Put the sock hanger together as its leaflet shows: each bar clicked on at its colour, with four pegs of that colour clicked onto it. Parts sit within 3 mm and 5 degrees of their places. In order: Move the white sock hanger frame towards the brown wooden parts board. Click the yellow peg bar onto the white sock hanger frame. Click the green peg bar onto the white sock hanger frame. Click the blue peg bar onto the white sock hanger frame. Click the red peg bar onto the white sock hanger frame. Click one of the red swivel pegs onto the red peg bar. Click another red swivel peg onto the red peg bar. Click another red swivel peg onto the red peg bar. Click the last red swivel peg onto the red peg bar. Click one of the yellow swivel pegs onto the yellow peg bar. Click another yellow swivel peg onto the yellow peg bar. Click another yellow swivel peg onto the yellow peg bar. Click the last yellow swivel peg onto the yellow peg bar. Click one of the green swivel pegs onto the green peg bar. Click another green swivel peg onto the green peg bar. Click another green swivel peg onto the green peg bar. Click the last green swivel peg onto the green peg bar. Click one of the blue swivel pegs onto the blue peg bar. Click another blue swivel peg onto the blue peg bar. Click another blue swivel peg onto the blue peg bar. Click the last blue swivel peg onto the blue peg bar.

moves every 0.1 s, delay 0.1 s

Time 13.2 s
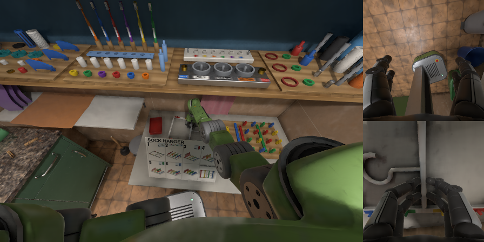C554 R519706385500600500402500519007t518489646i518512646m482512646r482489645e533612315 L389692220500600500523500597126t518574647i518426647m482426647r482574647e464623234 E488554

R500496499i500468481m500468481r500531482
R500493499t500523487i500467480m500467480r500531481
R500486499
R500481497
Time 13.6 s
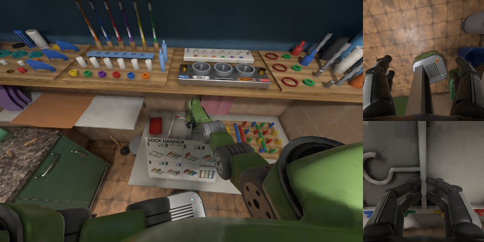C554 R519705385500600500402500519006t518490646i518511645m482511645r482490645e533613314 L389692220500600500523500597126t518574647i518426647m482426647r482574647e464623234 E488554

R500475496
R500472494
R500470492
R499470491
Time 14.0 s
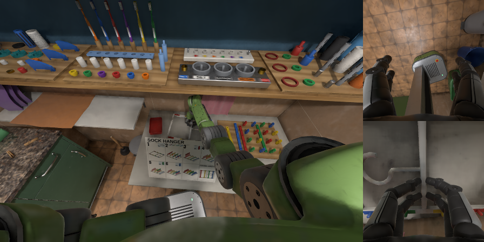C554 R519696383500600501402500519006t518490646i518511645m482511645r482490645e534615309 L389692220500600500523500597126t518574647i518426647m482426647r482574647e464623234 E488554

R499473493
R500477495
R500482496
R500487497
